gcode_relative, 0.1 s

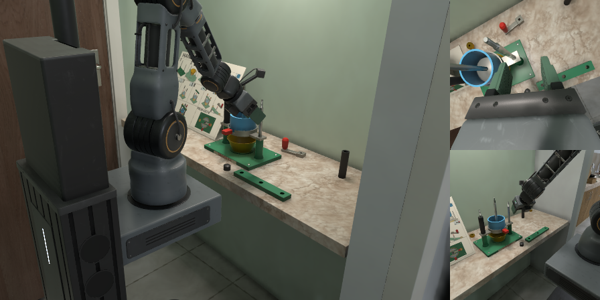R 455 68 188, 68 -19 -70, -27 -96 -1, 54. Base. Camera -402 -776 591, 60 69 -40, 76 -65 2

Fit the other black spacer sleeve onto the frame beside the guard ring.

G91 G1 X8.2 Y-20.4 Z-6.1 A0.0 B-0.3 C-2.3 S53.8
